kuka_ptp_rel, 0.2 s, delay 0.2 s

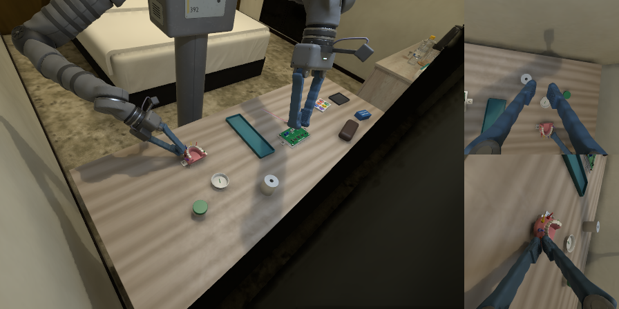R joints -15 59 -3 116 96 -54 -110, 451 -303 42, 47 57 -67, 49 47 74, 1. L joints 100 -7 -90 45 -117 88 29, 712 -123 306, 35 -20 -91, -1 -98 21, 22. Camera 896 -529 609, -45 49 -75, 60 79 16

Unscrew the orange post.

R: PTP_REL {A1 -0.32, A2 -0.26, A3 0.21, A4 0.40, A5 -0.88, A6 0.25, A7 -2.12}
R: GRIP(0.0)
